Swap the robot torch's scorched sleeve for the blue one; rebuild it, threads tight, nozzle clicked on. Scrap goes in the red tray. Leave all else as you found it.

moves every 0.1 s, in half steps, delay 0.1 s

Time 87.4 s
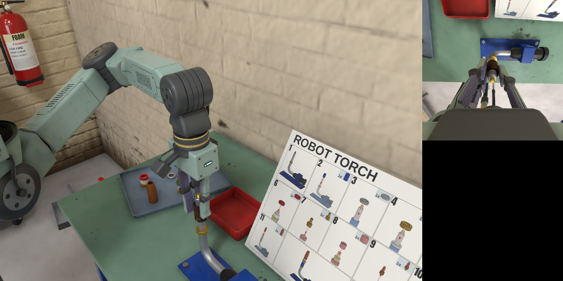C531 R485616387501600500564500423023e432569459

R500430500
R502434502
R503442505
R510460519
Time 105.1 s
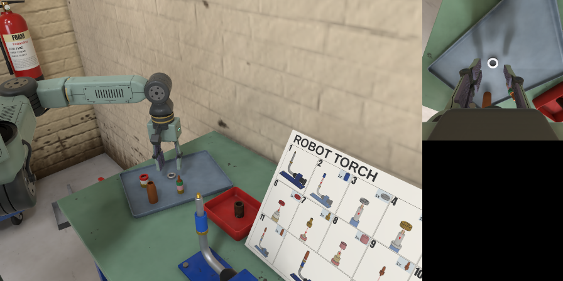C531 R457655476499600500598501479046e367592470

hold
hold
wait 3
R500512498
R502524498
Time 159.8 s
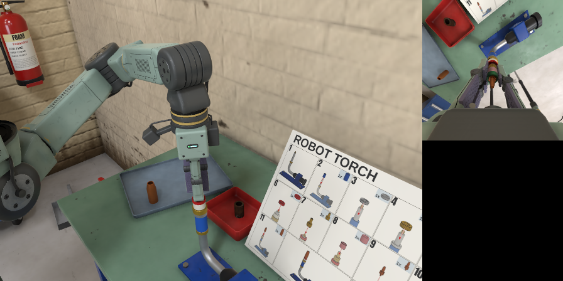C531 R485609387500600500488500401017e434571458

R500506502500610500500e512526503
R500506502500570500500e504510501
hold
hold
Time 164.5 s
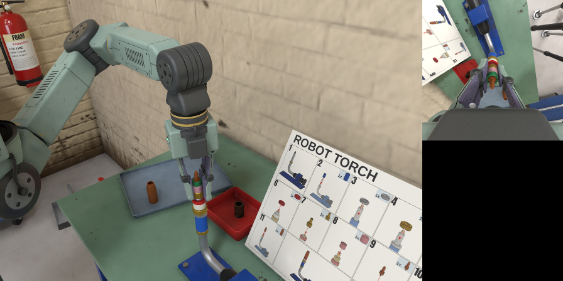C531 R485610387500600500403500476018e427557456

R502500500500596500500e530554515
R502500500500612500500
R502500500500614500500
R500500500500614500500e520538504
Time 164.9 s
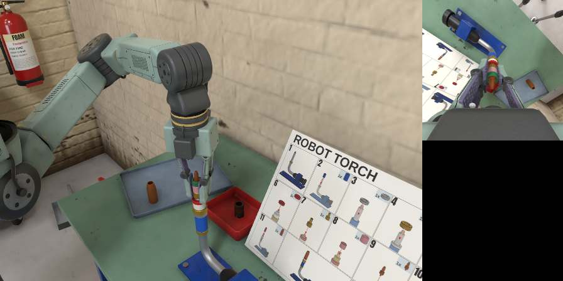C531 R485610387500600500411500546017e432568458

R500500500500614500500e514528503
R500500500500614500500e502504500
R500500498500614500500e504506501
R500500500500614500500e500500500
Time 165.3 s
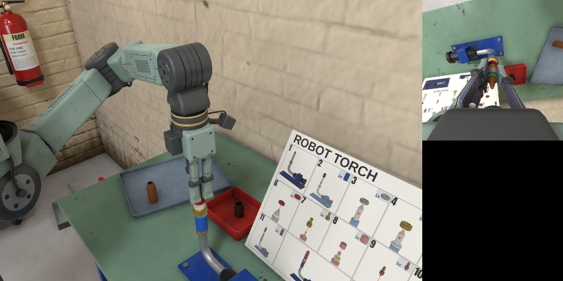C531 R485610387500600500472500596017e434571458

R500500500500616502500e504506499
R500500500500614500500e500498498
R500500500500612500500e498498500
R500500500500612500500e502500498
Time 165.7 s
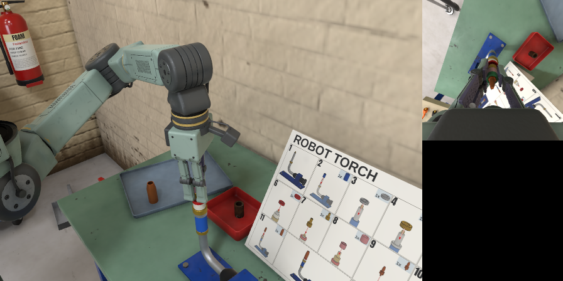C531 R485610387500600500550500587017e434571458

R500500500500614500500e498496500
R500500500500614500500e500500500
R500500500500612500500e500500500
R500500500500614500500e498496500
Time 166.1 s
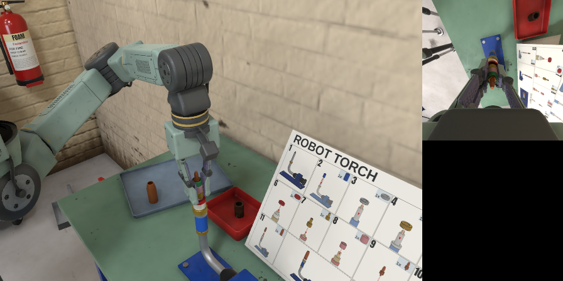C531 R485610387500600500597500523017e434571458

R500500500500612500500e500500500
R500500502500612500500e498496500
R500500502500614500500e500500500
R500500502500614500500e498496500
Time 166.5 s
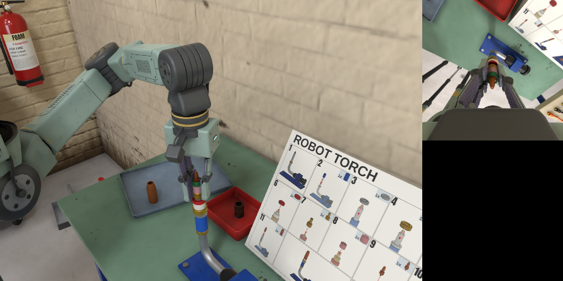C531 R485610387500600500585500447017e434571458

R500500502500614500500e498498500
R500500502500612498500e502506500
R500500502500614498500e502506500
R500500502500614500500e504506501
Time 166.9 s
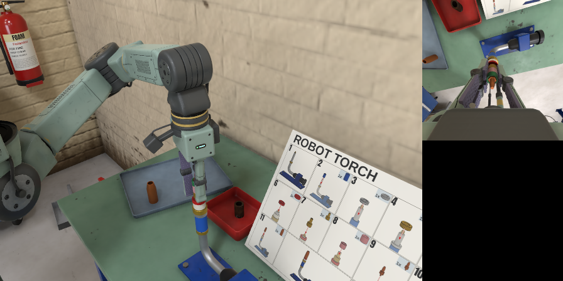C531 R485610387500600500520500402017e434571458

R502500502500614500500e498496500
R502500502500612500500e504508501
R502500500500596500500
R502500500500554500500
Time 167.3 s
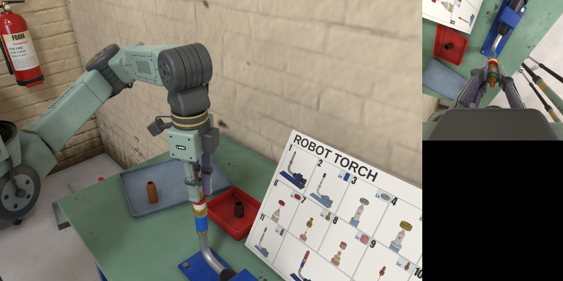C531 R485610387500600500447500416017e435573459

R502500500500520500500
hold
hold
R502500500500498498514
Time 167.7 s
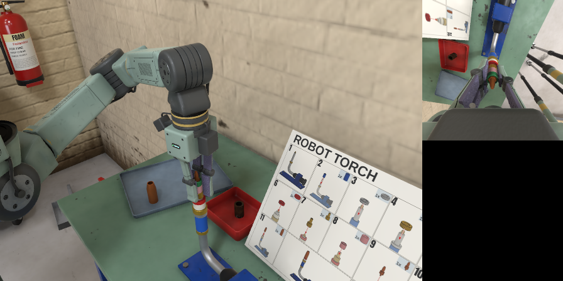C531 R485610387500600500439500421017e436575459

R502500500500498498509
hold
hold
R500500500500484500500
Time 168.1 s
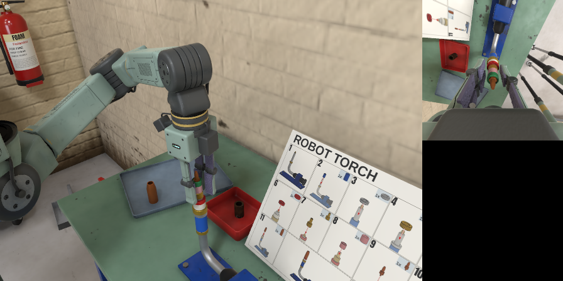C531 R485610387500600500439500420031e436575459

R500500500500442502500
R500500500500406502500
R498500500500392500500e469444493
R498500500500388498500
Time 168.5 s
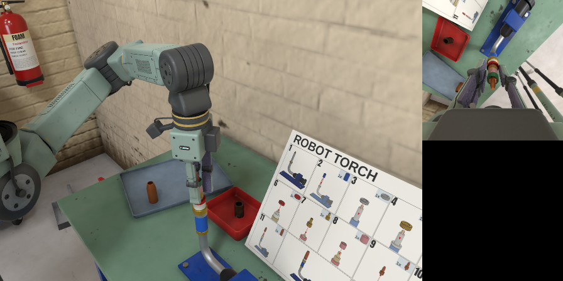C531 R485610387500600500491500400026e432567458

R500500500500388500500e482470496
R502498500500386500500e492488500
R502500500498388500500e498500502
R500500500500388500500e498500502
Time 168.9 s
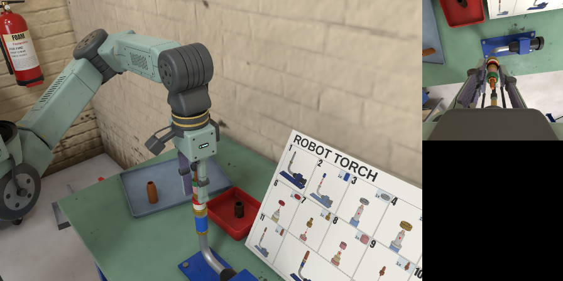C531 R485610387500600500566500425026e429562457

R498500500500390500500e500502500
R500500500500386500500e502504500
R500500500500388500500e502506502
R500500500500388500500e500498500
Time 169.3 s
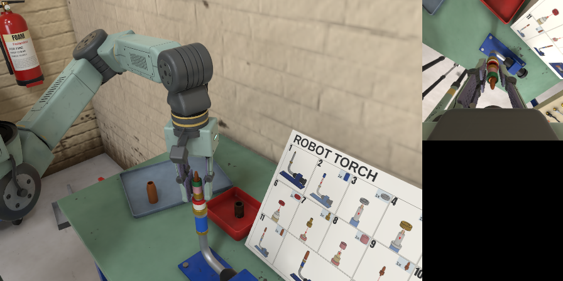C531 R485610387500600500600500494026e430563457

R500500500500386500500e500500500
R500500500500388500500e498496500
R500500500500386500500e500500500
R500500500500388500500e500498500
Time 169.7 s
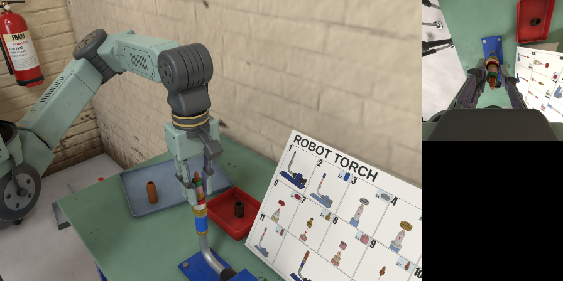C531 R485610387500600500573500568026e429562457

R500500500500388500500e500502500
R500500500500388500500e502504500
R500500500500388500500e502506502
R500500500500388500500e498496500
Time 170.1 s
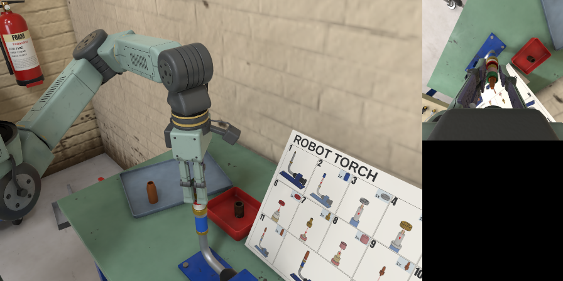C531 R485610387500600500502500600026e430563457

R500500500500390500500e500500500
R500500500500386500500e498496500
R500500500500388500500e500500500
R500500500500390500500e500498498
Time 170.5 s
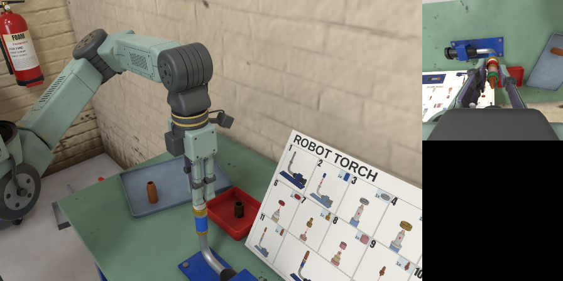C531 R485610387500600500429500570026e429562457

R500500500500390500500e500500500
R500500500500388500500e502504500
R500500500500388500500
R500500500500404500483e484468490
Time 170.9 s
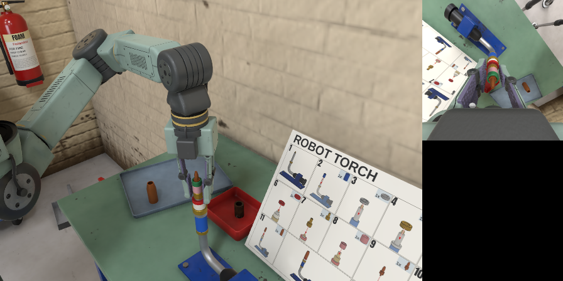C531 R485610387500600500401500489026e429561457

R500498500500440500500
R500500500500476500500
R500500500500496500500
R502500500500520500500
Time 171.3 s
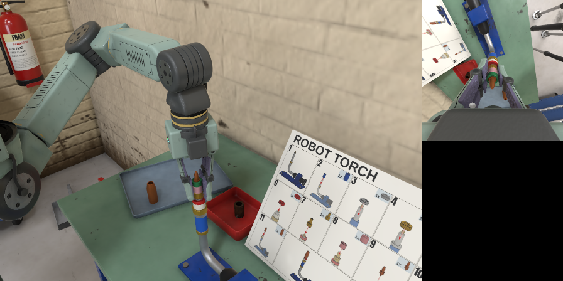C531 R485610387500600500404500472018e427558456

R502502500500562500500
R502502500500596500500e528552514
R502502500500612500500
R502502500500616500500
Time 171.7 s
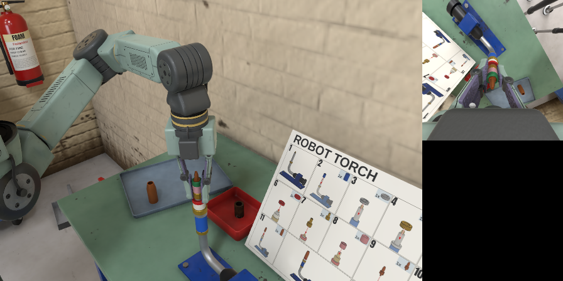C531 R485610387500600500404500528017e431566458

R502502500500614500500e519540506
R502502500500614500500e511526504
R502502500500616500500e502504500
R502502500500614500500e500502502
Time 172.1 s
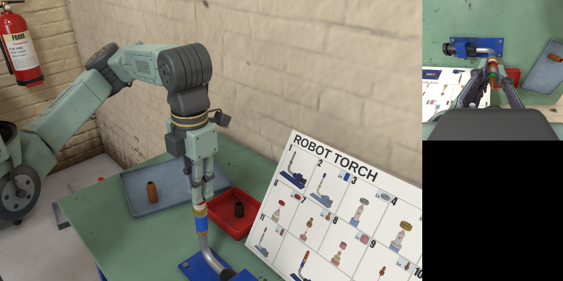C531 R485610387500600500462500593017e434571458

R500502500500614500500e500500500
R500502500500614500500e498498500
R500502500500616500500e500502500
R500502500500616500500e498498500
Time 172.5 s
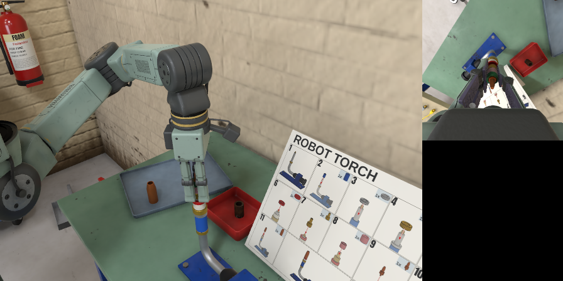C531 R485610387500600500532500595017e434571458

R500502500500614500500e502500498
R500502500500614500500e500498500
R500502500500614500500e504508501
R500502500500612500500e502504500
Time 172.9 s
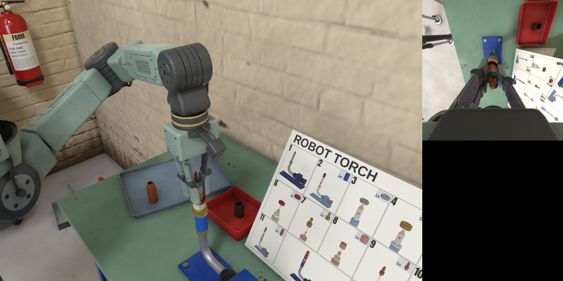C531 R485610387500600500591500542017e434571459

R500502500500612500500e500500500
R500502500500614500500e502504500
R500502500500612500500e498498500
R500502500500612500500e500500500
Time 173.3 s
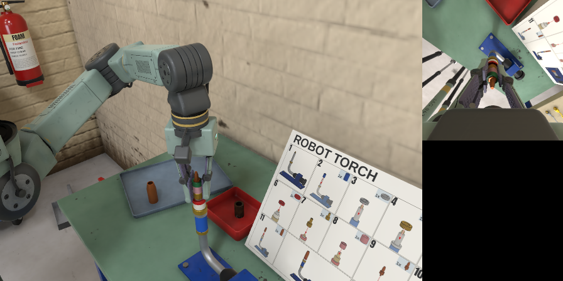C531 R485610387500600500593500464017e434571458

R500502500500612500500e500500500
R500502500500614500500e498498500
R500502500500614500500e500502500
R500502500500612500500e498496500
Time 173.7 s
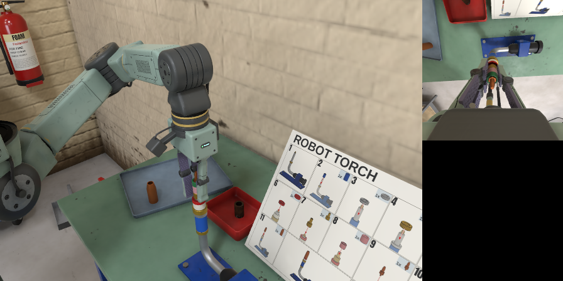C531 R485610387500600500539500408017e434571458

R500502502500614500500e500502502
R500502502500612500500e498500502
R500502502500614500500
R500502502500594500500
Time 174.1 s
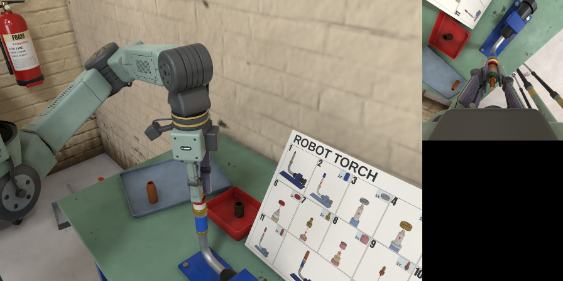C531 R485610387500600500460500408017e435572458

R500502502500554500500
hold
hold
R500502502500500500515
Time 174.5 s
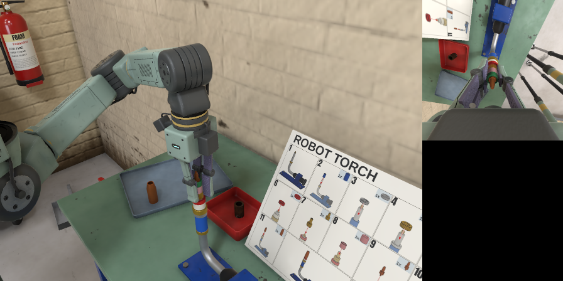C531 R485610387500600500439500421017e436576459

R500502502500500500509
hold
hold
R500498498500496500500e496490499
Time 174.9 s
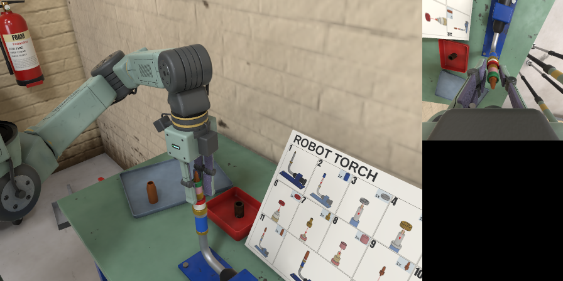C531 R485611387500600500439500421027e436576459

R502498498500462500500
R502498500500422500500
R500500500500396500500
R498500500500388500500
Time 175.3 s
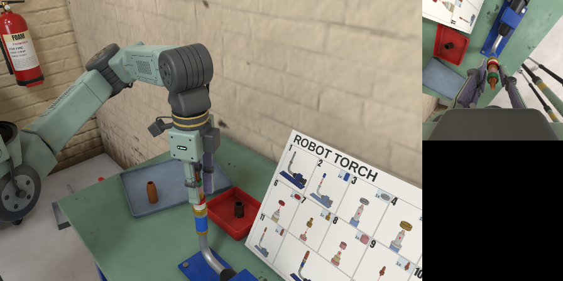C531 R485610387500600500481500402027e433569458

R500500500500388500500e475456495
R500500500500390500500e486476497
R500500502500390500500e496496501
R500500500500390500500e496496501
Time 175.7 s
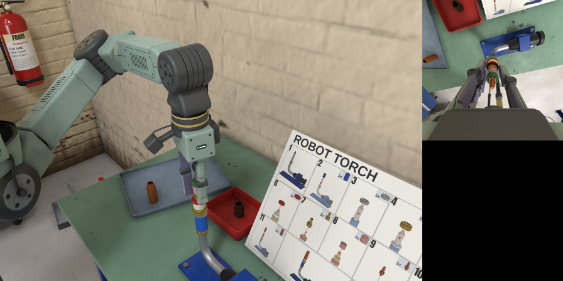C531 R485610387500600500557500418027e430563457

R500500500500388500500e500502502
R500500500500388500500e500500500
R500500500500388500500e498498500
R500500500500388500500e500500500
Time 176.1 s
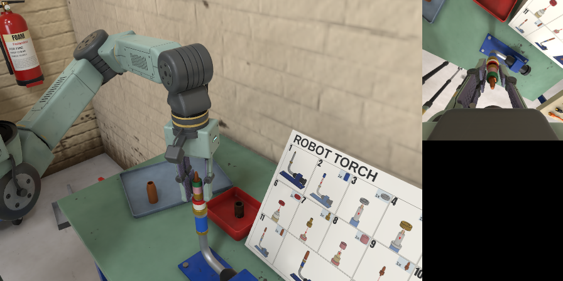C531 R485610387500600500598500483027e430563457

R500500500500386500500e496496501
R500500500500390500500e500500500
R500500500500388500500e503510503
R500500500500390500500e502504500
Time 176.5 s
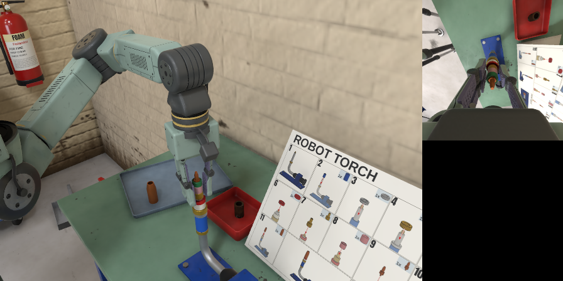C531 R485610387500600500581500559027e430563457

R500500500500388500500e502502500
R500500500500388500500e500498500
R500500500500388500500e498496500
R500500500500388500500e500500500
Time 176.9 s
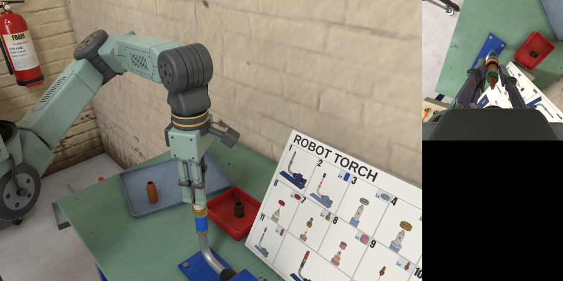C531 R485610387500600500514500599027e430563457

R500500500500388500500e498496498
R500500500500386500500e500500500
R500500500500388500500e498498500
R500500500500390500483e500498498
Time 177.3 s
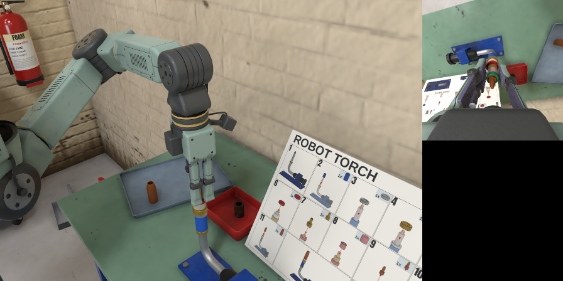C531 R485610387500600500439500579027e429563457

R500500500500420500500
R500500500500458500500
hold
R500500500500504500500
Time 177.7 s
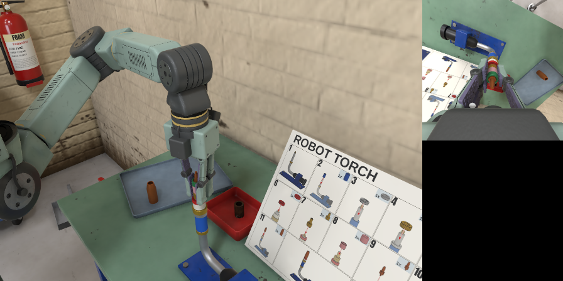C531 R485610387500600500414500551018e428561457

R500500500500540500500e515526505
R500500498500582500500
R500500498500608500500
R500500498500614500500e523542505
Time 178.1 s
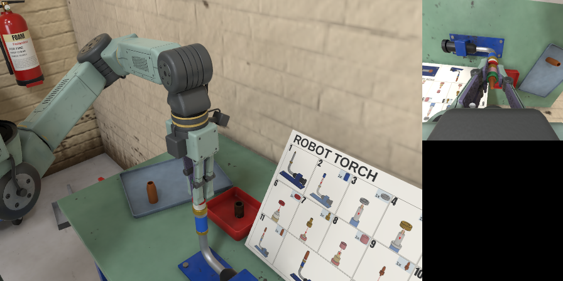C531 R485610387500600500448500585017e432568458

R500500500500614500500e512524503
R500500500500614500500e502504500
R500500500500614500500e502504500
R500500500500614500500e498498500
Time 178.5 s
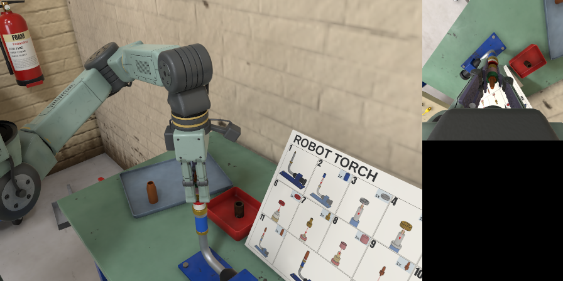C531 R485610387500600500526500596017e434571459

R500500500500616500500e500498498
R498500500500614500500e500500500
R498500500500614500500e498496500
R500500500500614500500e502504500
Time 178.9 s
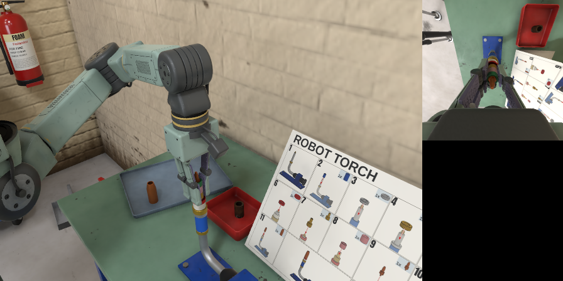C531 R485610387500600500589500546017e434571458

R500500500500614500500e500500500
R500500502500616500500e500498498
R500500502500614500500e498498500
R500500502500614500500e504508501
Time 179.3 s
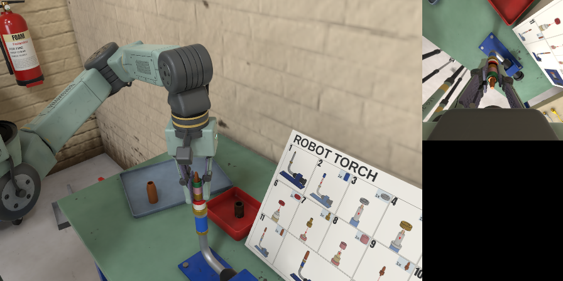C531 R485610387500600500595500467017e434571458

R500500502500598500500e500500500
R500500502500576500500
R502500502502564498500e504508501
R503500505502560498500e498496500
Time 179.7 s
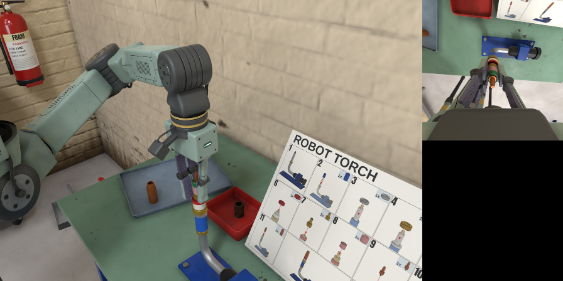C531 R485610387500600499561500420018e434572459

R503500503502560498500e498492498
R502500502500556500500e498496500
R502500502500542500500
Re498496500
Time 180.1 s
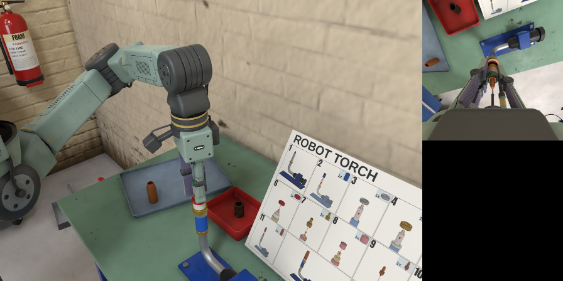C531 R485610387500600499527500404017e434572459

hold
hold
R500500502500518500500
R500500502500532500500
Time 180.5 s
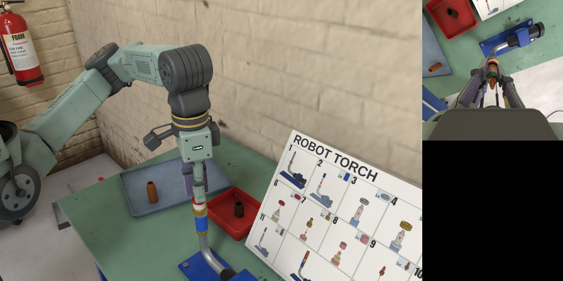C531 R485610387500600499522499402017e434572459

R500500502502528500500
hold
hold
R500500502500500500519
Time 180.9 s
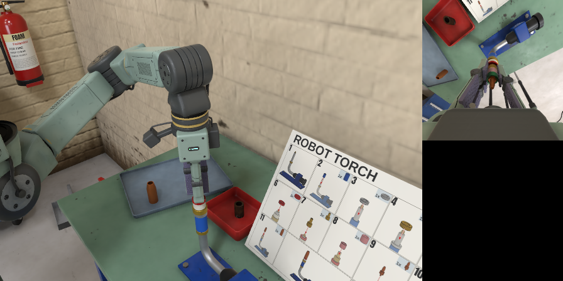C531 R485610387500600500510500401017e435573459

hold
hold
hold
hold
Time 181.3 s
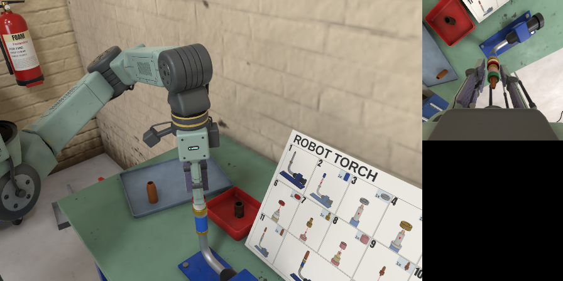C531 R485610387500600500510500401037e435573459

hold
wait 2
R500482498500496500500
R500464500500492500500
R500442500500488500500
